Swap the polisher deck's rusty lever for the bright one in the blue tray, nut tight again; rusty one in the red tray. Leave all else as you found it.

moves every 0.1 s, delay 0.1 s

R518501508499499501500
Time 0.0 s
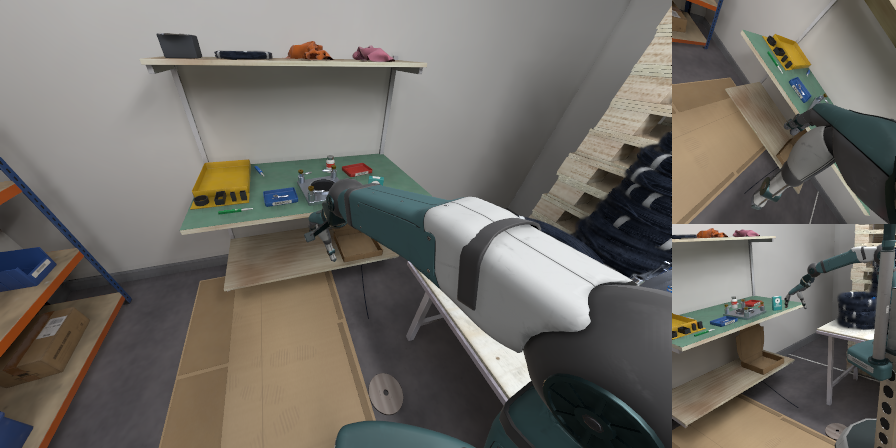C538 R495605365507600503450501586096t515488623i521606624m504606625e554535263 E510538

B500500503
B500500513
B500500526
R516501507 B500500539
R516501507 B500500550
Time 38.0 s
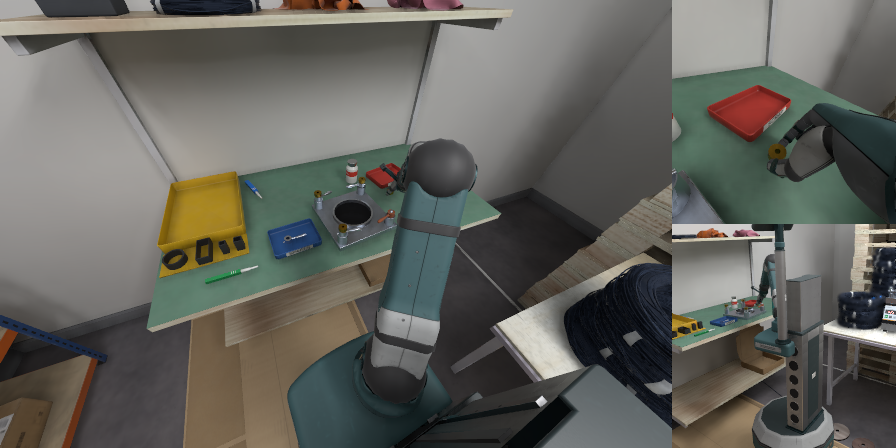C546 R558638435466586537573500568012t515528624i515566625m507544564e540546323 E474546

R500504500
R500508500
R500510500
R500510500t500504499i500495499
Rt500501500i500498500
R500503500t500499500i500501500
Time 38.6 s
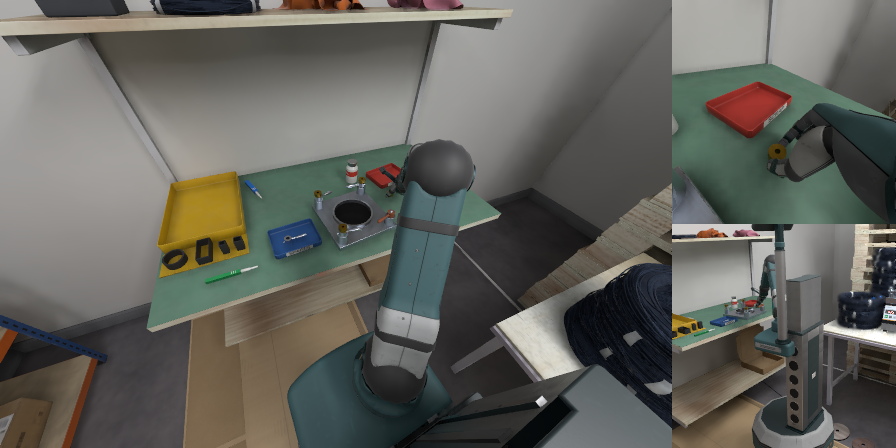C546 R558641435466586537573500568012t515528624i515566625m507544565e541547324 E474546

Rt500497500i500503500
Rt500495500i500505500
Rt500493500i500507500m500499503
Rt500495500i500505500m499500506
Rm499500506
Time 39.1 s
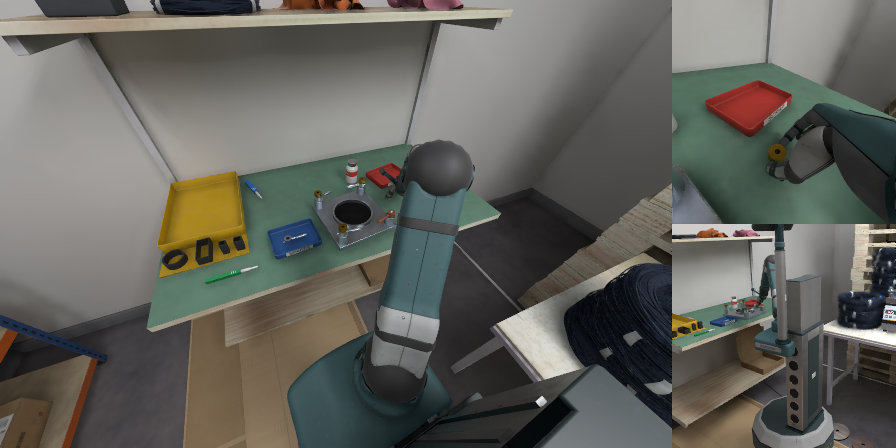C546 R558642435466586537573500568019t515523625i515571626m507544565e541547325 E474546

Rm499500506
Rm500500502
Rm500500502
Rm500500502
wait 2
R500496500t500499500i500501500
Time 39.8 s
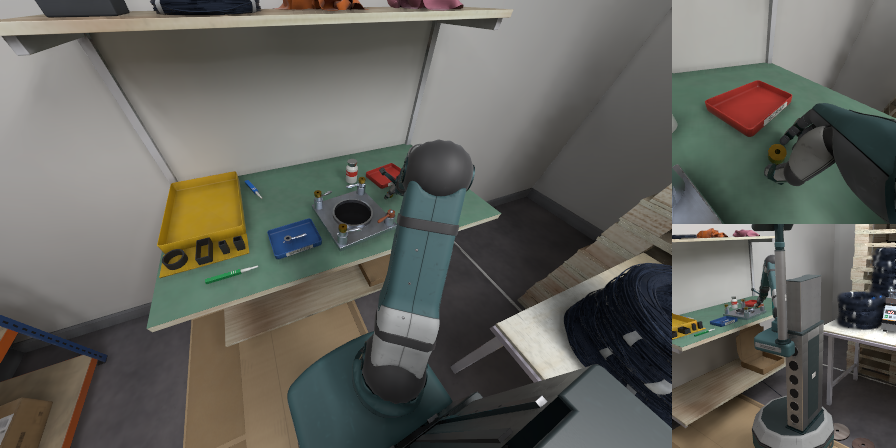C546 R558642435466586537573500568023t515520624i515574626m506543574e541547325 E474546

R500489499
R499478498500499499500
R499470495499497497500
R496464487497492493500
R493463478494487489500
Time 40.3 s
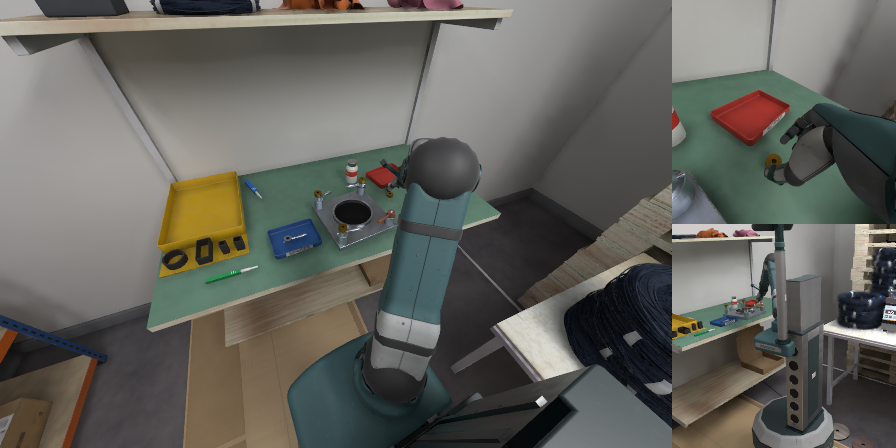C546 R558631433467588535571498570024t515519624i515575626m506543574e540544320 E474546

R491470471493483485500
R490479467492481483500
R489486466492480483500
R489488466492479483500
R489489466492479483500
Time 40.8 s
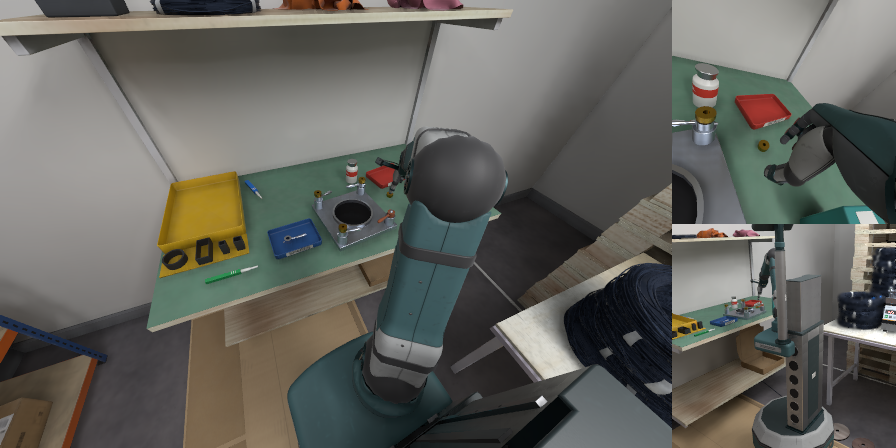C546 R555618417486598517544491589025t515519624i515575626m506543574e535536304 E474546

R489490465492478483500
R489490465492478484500
R489492466493478484500
R490500469493479485500
R491510472494482488500t500502500i500498500
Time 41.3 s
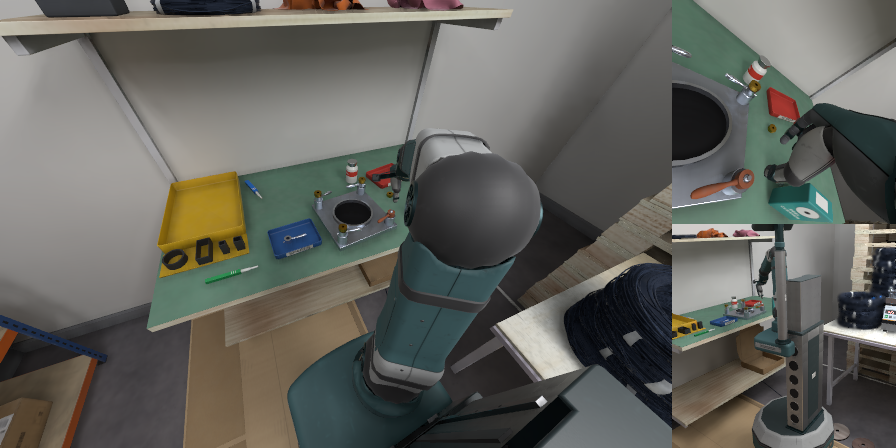C546 R551613398512599504504495600025t515519624i515575626m506543574e531532288 E474546

R494520483496489493500t500506499i500494499m500500499
R498525494t500501500i500498500m500500501
R500525500
R500521501m500500501
R500516500500500500500
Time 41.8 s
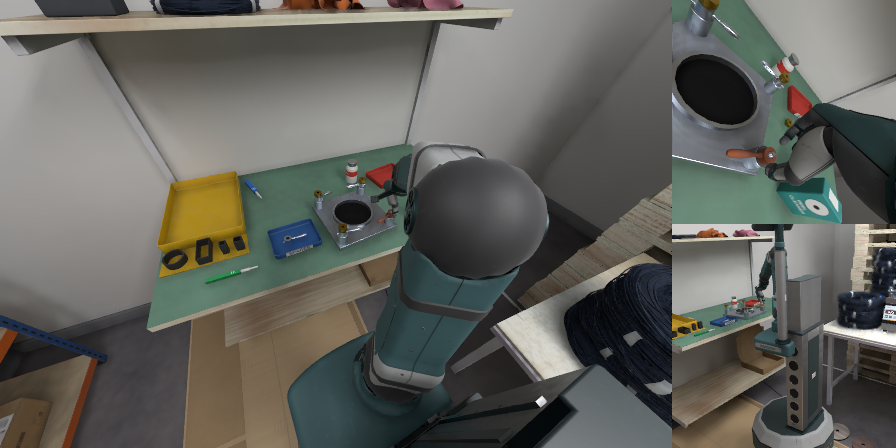C546 R549623392521598502491500600021t515521624i515573626m506543574e531532285 E474546

R500513500
R500508500
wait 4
Rt500504499i500496499
Rt501509498i501491498m500500498
Rt500505500i500495500m500501500
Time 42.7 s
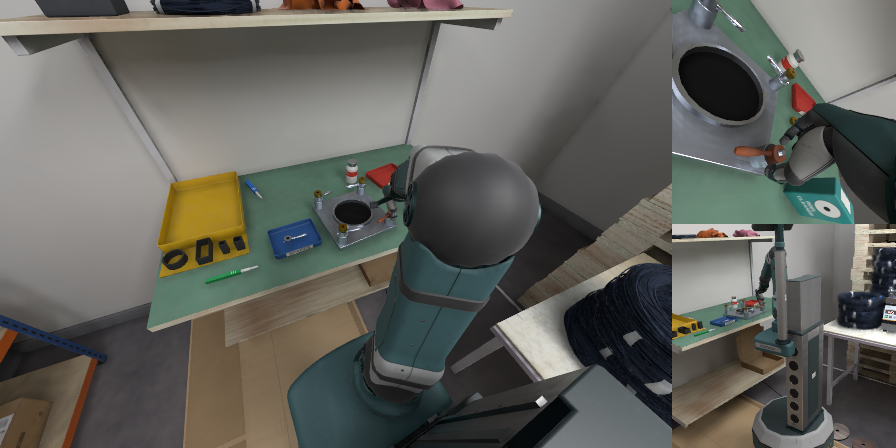C546 R549627392521598502491500600021t515521624i515572625m506543574e531532288 E474546

hold
Rt499497501i499499501
Rt500496500i500496500
Rt500497500i500495500
Ri500495500
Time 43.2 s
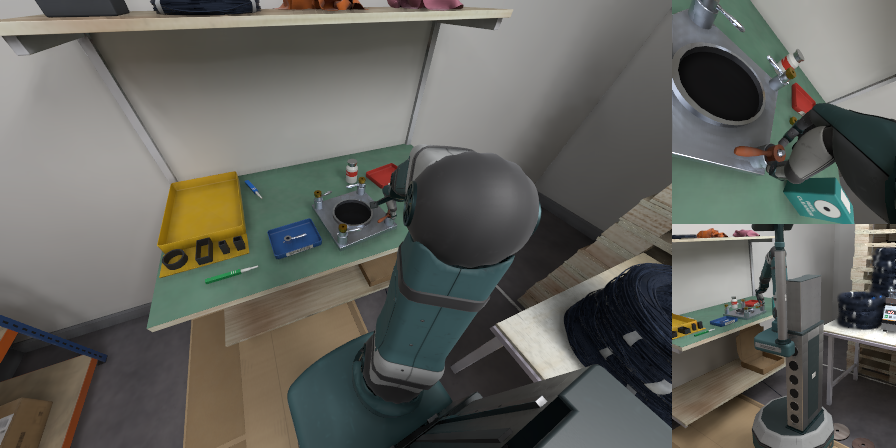C546 R549627392521598502491500600015t515524624i515566625m506544574e531532288 E474546

Ri500495500
Rt501506499i501495498m500500499
Rt501512498i502489496m500500497
Rt502518496i503484494
Rt501516496i502484494m500500497
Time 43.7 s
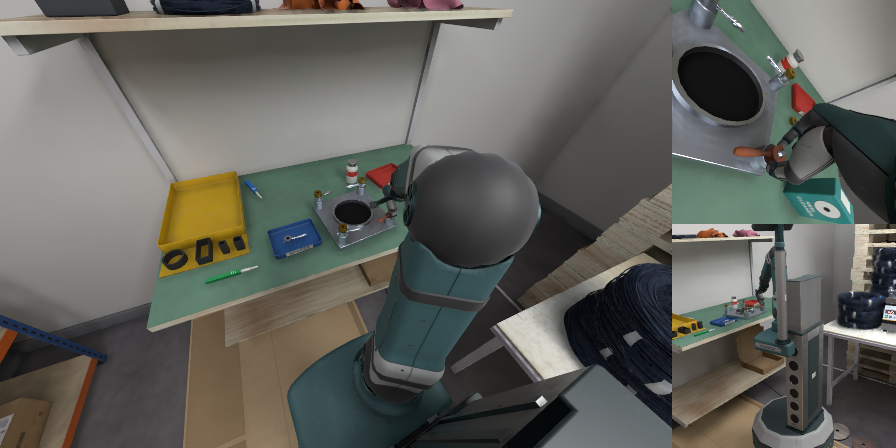C546 R549627392521598502491500600012t515526624i516562625m506544573e531532288 E474546

Rt501516496i502483494m500500497
R500498499m500500497
R500494499i503483494m500500497
R500490500m500500497
R500487500
